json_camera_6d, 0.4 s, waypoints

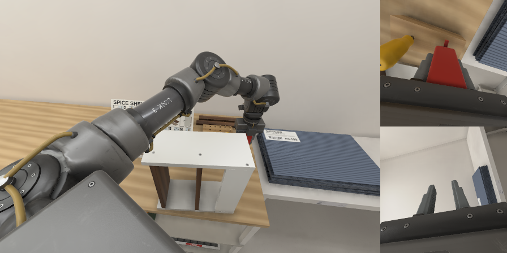R 603 481 28, 73 -46 51, 0 74 67, 32. L 249 68 733, 1 75 66, 100 1 -2, 42. Base. Head 38 42. Camera 696, 0 -74 -67
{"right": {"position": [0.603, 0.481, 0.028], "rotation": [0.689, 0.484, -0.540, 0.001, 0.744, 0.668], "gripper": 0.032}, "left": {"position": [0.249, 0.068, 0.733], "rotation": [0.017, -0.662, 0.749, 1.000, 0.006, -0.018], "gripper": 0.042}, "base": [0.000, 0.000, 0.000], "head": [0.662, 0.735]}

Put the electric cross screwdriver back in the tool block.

{"right": {"position": [0.603, 0.482, 0.028], "rotation": [0.688, 0.484, -0.541, 0.002, 0.744, 0.668], "gripper": 0.032}, "left": {"position": [0.249, 0.067, 0.733], "rotation": [0.012, -0.663, 0.748, 1.000, 0.007, -0.009], "gripper": 0.066}, "base": [0.000, 0.000, 0.000], "head": [0.661, 0.735]}
